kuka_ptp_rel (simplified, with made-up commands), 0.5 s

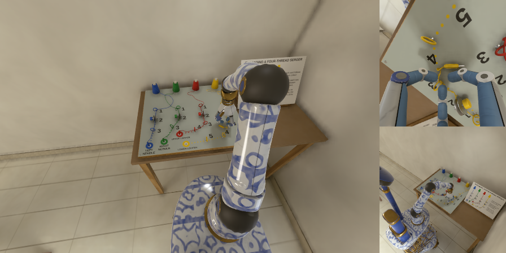R joints 14 30 4 100 -11 54 -21, 501 -124 817, -8 -11 -99, 95 28 -11, 22, tips 0 -19 132, 16 10 132, -17 9 133. Torso joints 408. Base. Head -6 51. Camera 15 143 1426, 62 -7 -78, -11 -99 0

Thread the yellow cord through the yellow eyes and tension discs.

PTP_REL {A1 -6.67, A2 1.15, A3 -5.69, A4 -1.07, A5 -0.61, A6 2.13, A7 21.31}
GRIP(22.1)
